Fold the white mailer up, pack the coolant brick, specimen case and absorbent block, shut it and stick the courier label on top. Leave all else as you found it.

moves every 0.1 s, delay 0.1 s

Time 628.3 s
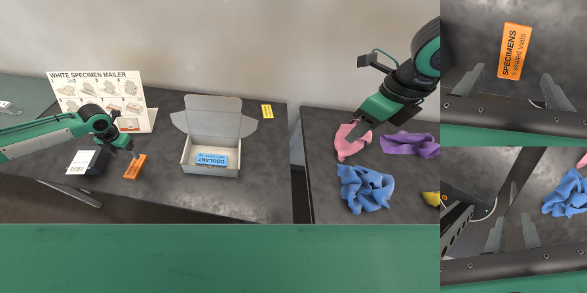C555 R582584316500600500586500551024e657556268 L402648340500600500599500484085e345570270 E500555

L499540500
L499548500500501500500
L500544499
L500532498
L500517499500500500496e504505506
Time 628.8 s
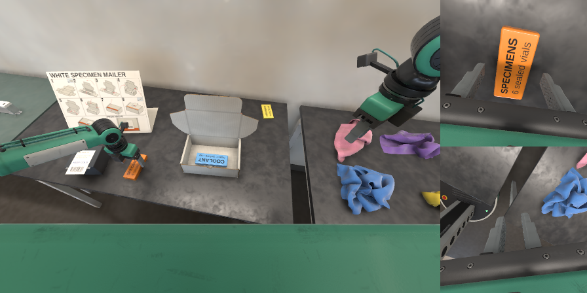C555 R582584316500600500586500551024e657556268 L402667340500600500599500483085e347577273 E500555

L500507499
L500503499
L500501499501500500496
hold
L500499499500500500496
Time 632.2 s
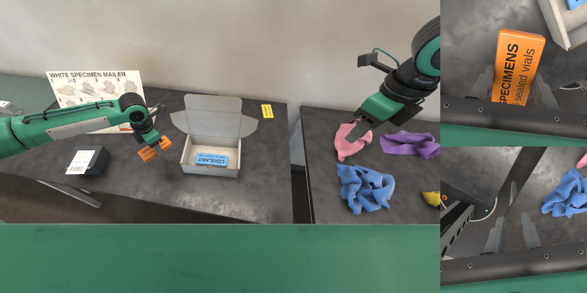C555 R582584316500600500586500551024e657556268 L437640344500600500566500425054e359573294 E500555

L552488504500530499500e536496537
L552496504500530500500
L552503504500530500500
L552511503501528499500
L550517503501524499500
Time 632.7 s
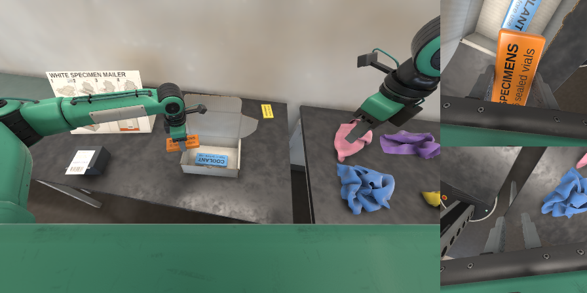C555 R582584316500600500586500551024e657556268 L465635347499600499514499401054e378573313 E500555

L549519503500514499500
L545518503
L528512501
hold
hold
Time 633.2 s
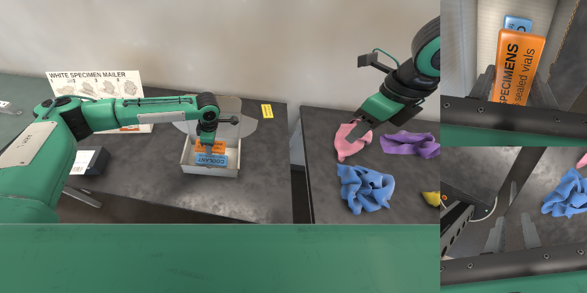C555 R582584316500600500586500551024e656556267 L489645349500600499491499400054e399580323 E500555

hold
hold
hold
L500512500e502503500
L499525501501500500500
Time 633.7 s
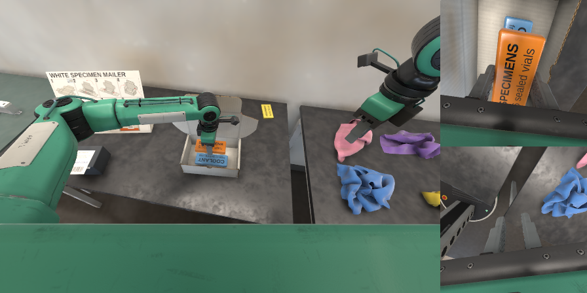C555 R582584316500600500586500551024e657556268 L489645349500600499491499400054e399580323 E500555

L498529500
L499529499
L499529498
L499527499
L499520499
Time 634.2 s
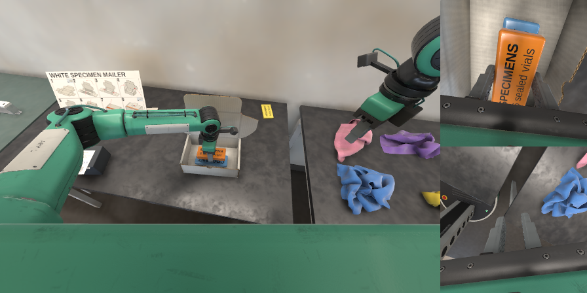C555 R582584316500600500586500551024e657556268 L489660349500600500491500400054e401587322 E500555

L499513499
L499507499
L499503499
L499501500
L499501499500500500516
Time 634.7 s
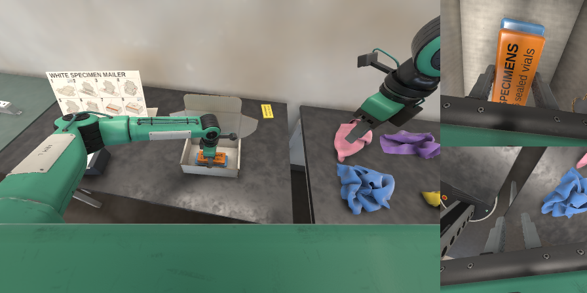C555 R582584316500600500586500551024e657556268 L489667349500600500491500400054e402591321 E500555

hold
hold
hold
hold
hold
hold
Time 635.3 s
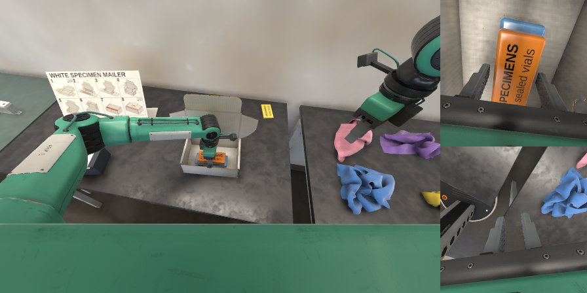C555 R582584316500600500586500551024e657556268 L489668349500600500491500400070e402591321 E500555

L499499500
L498499500
hold
hold
hold
R496512519502502501500 L499477499e498487504
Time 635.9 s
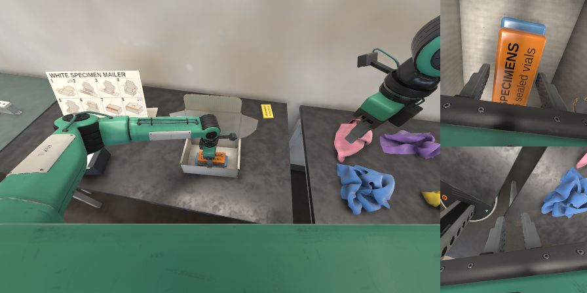C555 R582584316500600500586500551024e657556268 L488668349500600500491500400070e402591321 E500555

R493525539503504502500 L499455499e495476507
R492530548505506502500 L499447500e494473507
R492530548507508502540 L497449498500499500500
R492530547508508503540 L482453491500494500500
R492529547509508503540 L466461482500488500500
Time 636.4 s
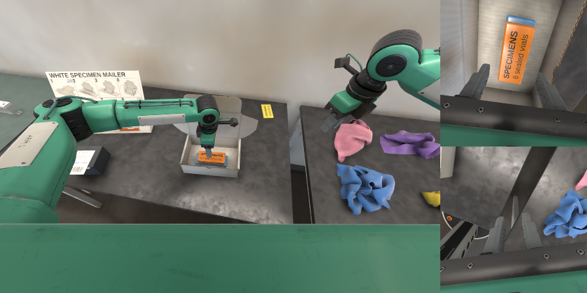C555 R578598338496600508591500542036e653561276 L487644349500600500493500400070e399580323 E500555

R492529547509509502539 L458464479500482500500
R492529548509509502500 L456465479499478500500
R492529548509509502500 L457465480499477500500
R493530548509509502500e485514522 L458465479499476500500e461481475
R493530547509508502500 L458465479499476500500e463480473
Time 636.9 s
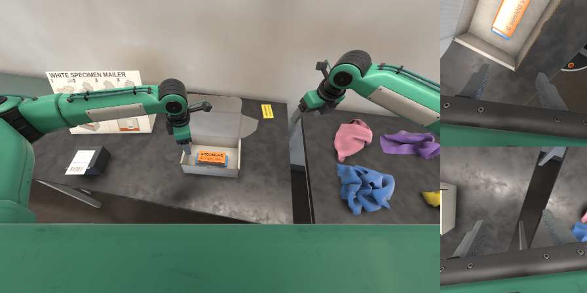C555 R574614364494597523596500527086e647569287 L465625338500600501529500404070e378571313 E500555

R493529548509508501500 L457465479499476500500e465480470
R492529548509509501500 L457465479500476500500
R492529548509509501500 L457465479500476500500
R493530548509509501500 L457464479499476501500
R493529548509508500500 L458464479499477500500
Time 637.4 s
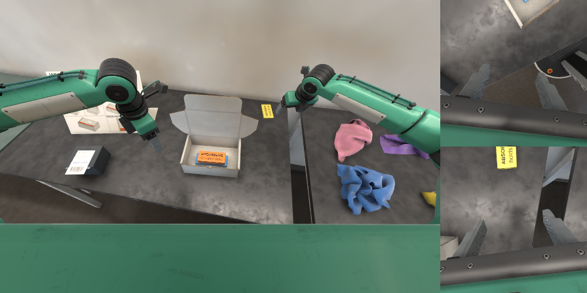C555 R570630390496592538599500511086e637578299 L443606327500600501568500427070e358561295 E500555

R493529548508507500500 L459465479499478500500
R493529548506505500500e466514526 L458465479499481500500
R493529548 L458464480499489500500
R494526545502501500500 L461466481
R496517527 L476480488
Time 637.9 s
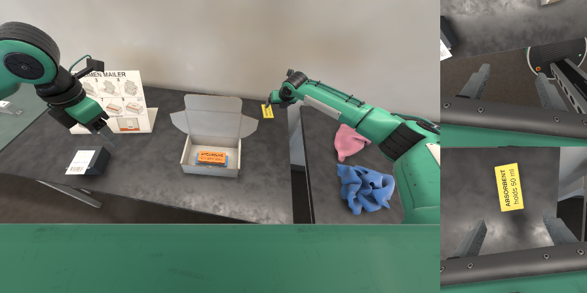C555 R566646417499589546600500502086e620586312 L421587316501600500587500451070e344553270 E500555

R499505509 L492493495500500501500
hold
L502499499
hold
hold
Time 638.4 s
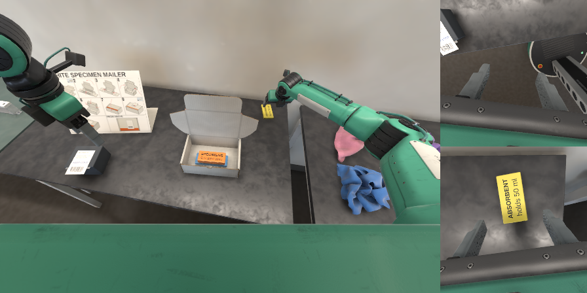C555 R565649421499588547600500502086e613589315 L416584314500600500587500451070e341552263 E500555

hold
R500498500
hold
hold
hold
R500516508
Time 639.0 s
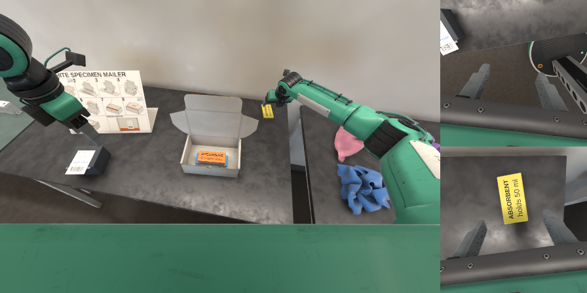C555 R565649422499588547600500502086e613588315 L416584314500600500587500451070e342552263 E500555

R499534518
R498542522500501500500 L501500499
R499539521
R500527514
R501514507501500500496
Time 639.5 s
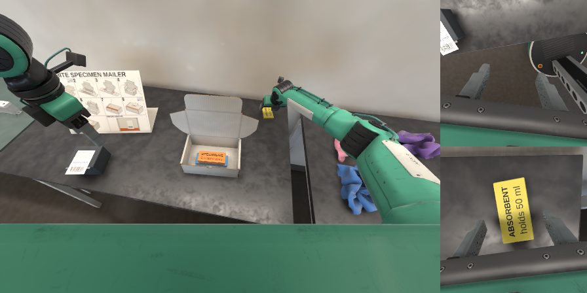C555 R564666430499589546600500501086e599595320 L417584314500600500587500451070e342552263 E500555

R501506503
R501503501500500500496
R500501500
R500500500500500500496
hold
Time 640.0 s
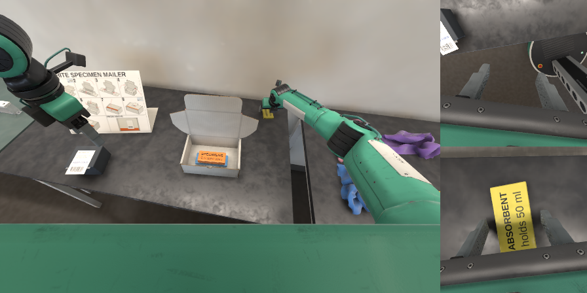C555 R564670433499589546600500501079e593597321 L417584313500600500587500451070e342552263 E500555

R501499498501500500496 L501499499
R501499498
R501499498500500500496
R500499499
R500499499500500500496
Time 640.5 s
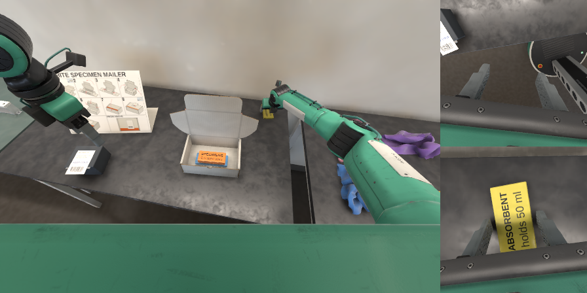C555 R564670433499588547600500501067e593597321 L417584314500600500587500451070e342552263 E500555

hold
R501499498500500500496
hold
R501499499500500500496
hold
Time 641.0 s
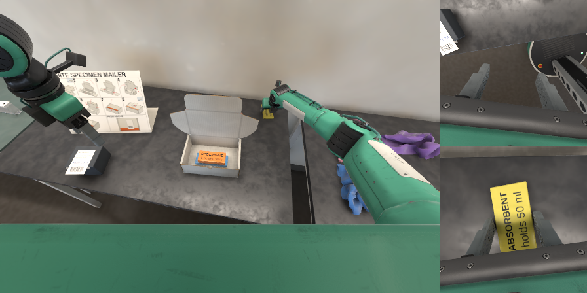C555 R564671433499588547600500501059e593597321 L417584314500600500587500451070e342552263 E500555

R500498499500500500496
R500495498
R500489498500500500496e503493502
R501479497
R501465495
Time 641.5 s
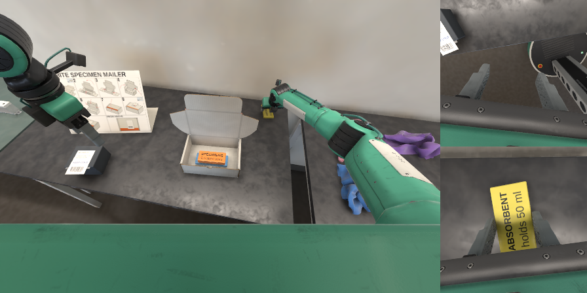C555 R564669433500588547600500501055e594595322 L417584314500600500587500451070e342552263 E500555

R496458488500498500500
R486457478500493500500
R478457473500487500500
R475457471499482501500e524483493
R475458471499479501500
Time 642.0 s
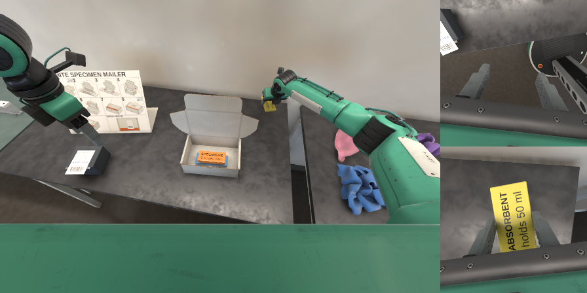C555 R559647425495588547599499511055e608588318 L417584314500600500587500451070e342552263 E500555

R475458471499478501500
R475457471499478501500
R475456471500478501500
R474457471500479501500
R474457471499478500500e504482502
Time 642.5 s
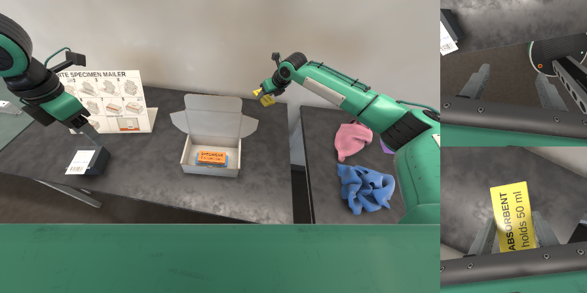C555 R546624409477588541587500549055e619580315 L417584314500600500587500451070e342552263 E500555

R474457472499478500500e502481503
R474456472499478501500
R475456471500479501500
R475457471500481501500
R475457471500486501500
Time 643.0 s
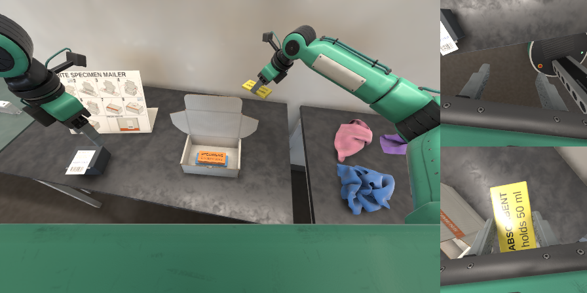C555 R532602394463588529562500579055e621571316 L417584314500600500587500451070e342552263 E500555

R475457471499493500500
R480465476e492482508
R490482488
R498495497
hold
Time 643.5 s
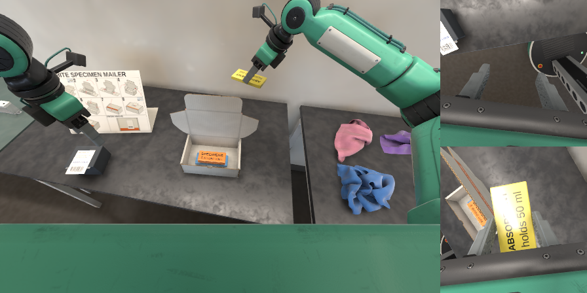C555 R522583381460589524551500586055e618563319 L417584314500600500587500451070e342552264 E500555

hold
hold
R501499498
hold
R502499498
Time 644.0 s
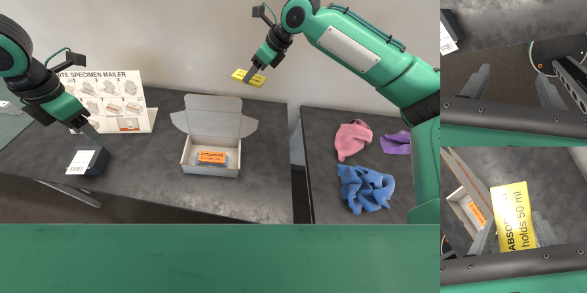C555 R521583381460589523551500586055e618563319 L417584314500600500587500451070e342552263 E500555

hold
hold
hold
B498503500
B491513501
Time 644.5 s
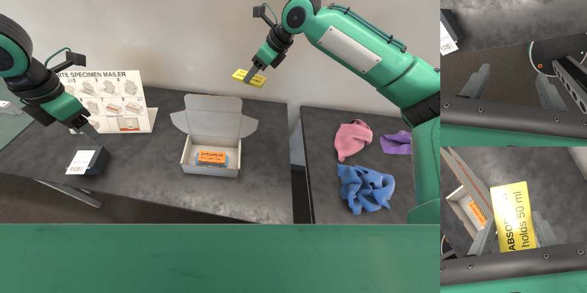C555 R522583381460589523551500586055e618563319 L417584314500600500587500451070e342552263 E500555

B483525502
B478532503
B479530503
B486521502
hold
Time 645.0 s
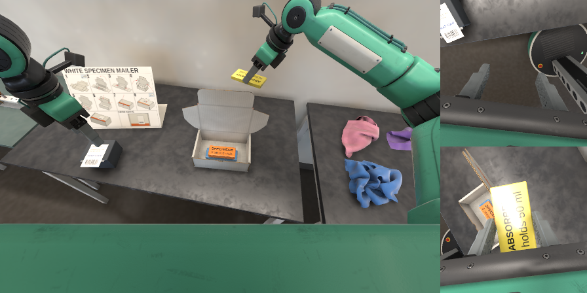C555 R522583381460589524551500586055e619563319 L417584313500600500587500451070e343552264 E500555

hold
R508503504
hold
hold
hold
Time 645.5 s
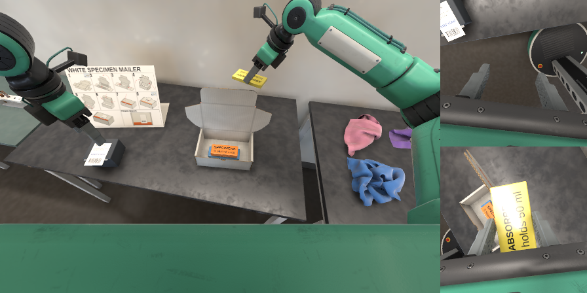C555 R522584381459588523551501586055e617563317 L416584314499600500587500450070e340552263 E500555

hold
hold
hold
hold
R498509476500496500500
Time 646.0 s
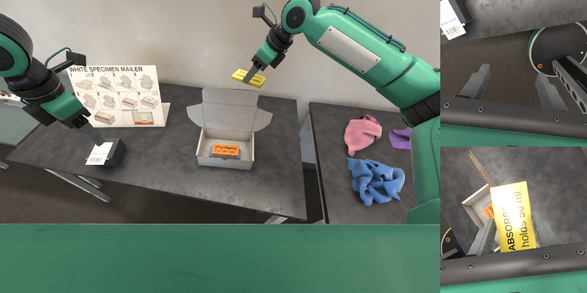C555 R522584382460589523551501586055e618563318 L417584314500600500587500451070e342552263 E500555

R496521454500493500500
R496529448500490500500
R495532452500488501500
R491540462500487501500e507519490
R487547475500487500500
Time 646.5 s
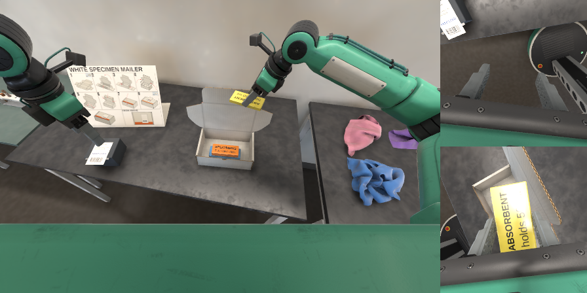C555 R520595362457588518539500592055e625570313 L417584314500600500587500451070e342552264 E500555

R483552488499488500500
R481554497500488501500
R482554504500488501500
R483553507500489500500
R482553508501493500500e478522507
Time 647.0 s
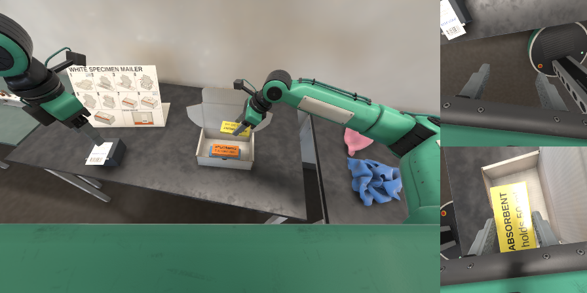C555 R511624357453588507516501599055e621584312 L417584314500600500587500451070e342552264 E500555

R482549507501497500500
R490529505
R498509501
hold
hold
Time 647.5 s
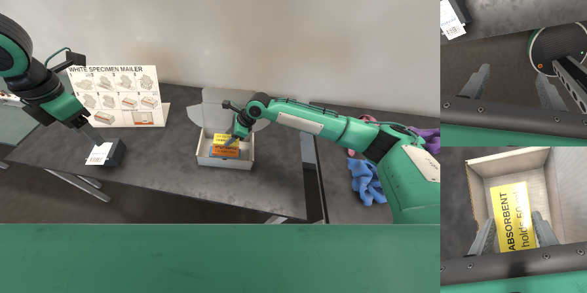C555 R504643360453588504509500600055e613593314 L417584314500600500587500451070e342552263 E500555

R499512498
R497526498
R498532498
R500529499
R501522498
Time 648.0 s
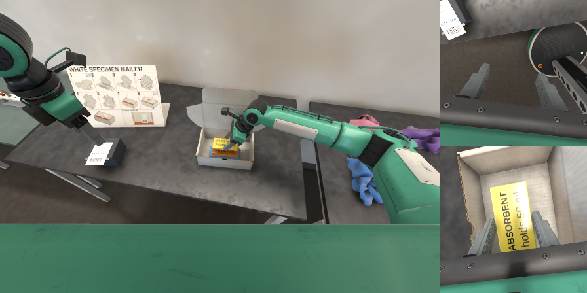C555 R503653360453588504509500600055e611597313 L417584314500600500587500451070e342552263 E500555

R501514499
R501507499
R501503499
hold
R501502499500500500517
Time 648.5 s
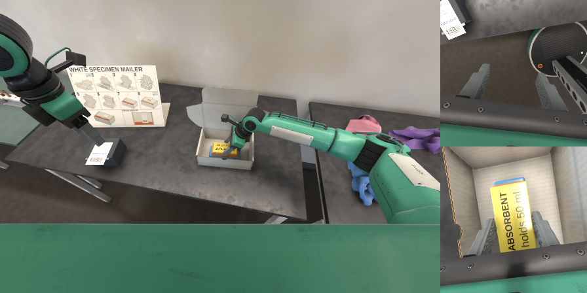C555 R503660360453588505509499600055e610600312 L417584314500600500587500451070e342552264 E500555

hold
hold
hold
hold
hold
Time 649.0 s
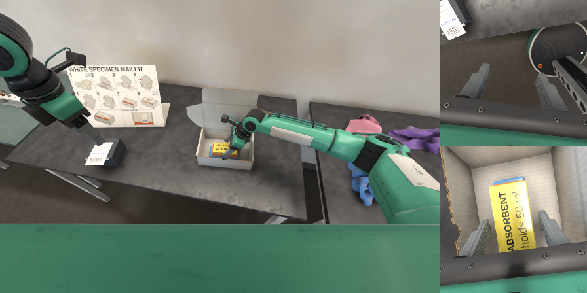C555 R503660360453588505509500600072e610601311 L417584314500600500587500451070e342552263 E500555

hold
hold
R501482499 L519501514500505500500
R501465499 L537502528500510500500
R502459501e504480508 L545503535500515500500
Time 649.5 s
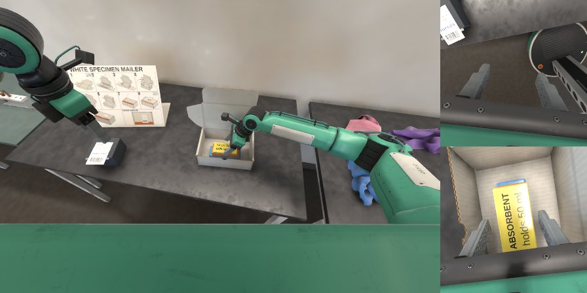C555 R503655360453588505509499600072e611600312 L422584318500600500584500446070e344553269 E500555

R505464499499500499496 L545503535500519500496
R519479492499500495500 L543502533501521500500
R535498485499499490496 L542502532501521500496
R544507481498499486500e509495495 L543502532501521500500e538500544
R545508482498500486496e518487492 L544503533501522500496e540499540
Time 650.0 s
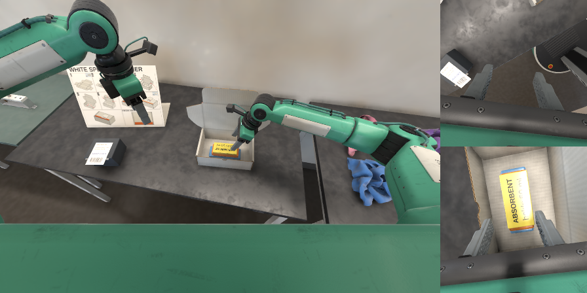C555 R513645356463593504509500600064e616591312 L445586337500600499560500420062e361554298 E500555

R545508483499500488500 L543503534501522500500e541501537
R541507484499500491496 L542503534501521500496e543502534
R526504489499500495500 L543502534501521499500e544501531
R509501495500500498496e503498498 L543502534501521499496e545499528
R500499499500500499500e498502502 L541503534501521500500
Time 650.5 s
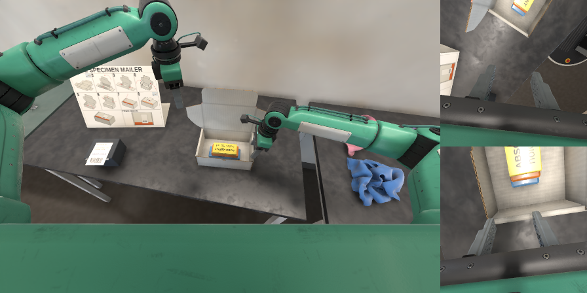C555 R532649349479598502509500600052e626586306 L468588356500600500523500403050e382554318 E500555

R499499499500500500496 L540503534501520500496
R499499499500500500500 L541502534501518500500
R499499499500500500496 L542501534501514500496
L542502534501508499500
R500499499500500500496 L538502532501503499496
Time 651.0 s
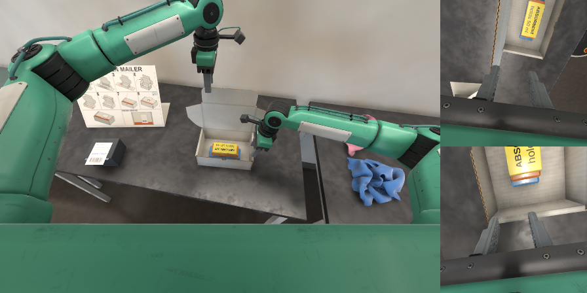C555 R532649349479598502509500600044e626586306 L491589375499600499492499400042e408553330 E500555

L522501520
R499499499 L506499506501500500496
L497498500
L497498499501500499496
hold
